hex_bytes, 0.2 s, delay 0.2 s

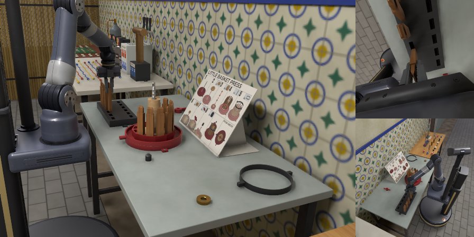R -335 431 1637, 0 100 0, 92 0 40, 13. Base. Camera 587, 1 33 94, 100 -3 0

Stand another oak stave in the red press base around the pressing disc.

5B784F7C0800800800EEB800800800
